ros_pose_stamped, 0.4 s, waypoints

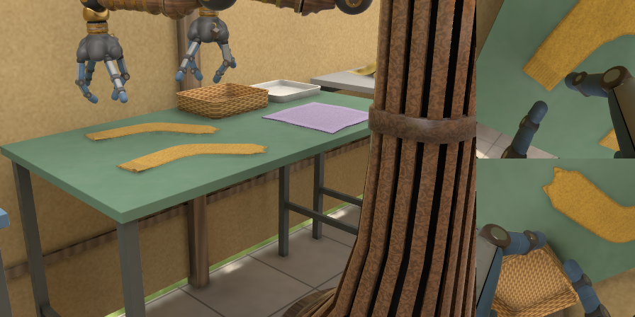R 616 76 155, 4 3 -100, 96 28 5, 40, tips 0 -30 178, 146 0 158, 0 29 178, -146 0 158. L 744 363 122, 0 0 -100, -14 -99 0, 40, tips 0 30 179, 146 0 158, 0 -30 179, -146 0 158. Base. Camera -675 1120 459, 70 -63 -33, -67 -74 -2
right_pose: {position: {x: 0.6164, y: 0.0763, z: 0.1554}, orientation: {x: 0.599, y: 0.800, z: 0.026, w: 0.006}}
right_gripper: {position: 0.0397}
right_thumb: {thumb_x: 0.0000, thumb_y: -0.0299, thumb_z: 0.1784}
right_index: {index_x: 0.1458, index_y: 0.0000, index_z: 0.1575}
right_middle: {middle_x: 0.0000, middle_y: 0.0293, middle_z: 0.1784}
right_ring: {ring_x: -0.1458, ring_y: 0.0000, ring_z: 0.1575}
left_pose: {position: {x: 0.7443, y: 0.3630, z: 0.1217}, orientation: {x: 0.998, y: -0.070, z: 0.000, w: 0.001}}
left_gripper: {position: 0.0404}
left_thumb: {thumb_x: 0.0000, thumb_y: 0.0303, thumb_z: 0.1792}
left_index: {index_x: 0.1457, index_y: 0.0000, index_z: 0.1577}
left_middle: {middle_x: 0.0000, middle_y: -0.0297, middle_z: 0.1789}
left_ring: {ring_x: -0.1460, ring_y: 0.0000, ring_z: 0.1576}
base: {forward: 0.0000, left: 0.0000, turn_left: 0.000}

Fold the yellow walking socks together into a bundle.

right_pose: {position: {x: 0.5675, y: 0.1109, z: 0.1190}, orientation: {x: 0.679, y: 0.734, z: 0.001, w: 0.000}}
right_gripper: {position: 0.0401}
right_thumb: {thumb_x: 0.0000, thumb_y: -0.0305, thumb_z: 0.1790}
right_index: {index_x: 0.1461, index_y: 0.0000, index_z: 0.1573}
right_middle: {middle_x: 0.0000, middle_y: 0.0297, middle_z: 0.1786}
right_ring: {ring_x: -0.1461, ring_y: 0.0000, ring_z: 0.1573}
left_pose: {position: {x: 0.7444, y: 0.3638, z: 0.1196}, orientation: {x: 0.998, y: -0.070, z: 0.000, w: 0.000}}
left_thumb: {thumb_x: 0.0000, thumb_y: 0.0301, thumb_z: 0.1792}
left_middle: {middle_x: 0.0000, middle_y: -0.0301, middle_z: 0.1791}
left_ring: {ring_x: -0.1466, ring_y: 0.0000, ring_z: 0.1576}
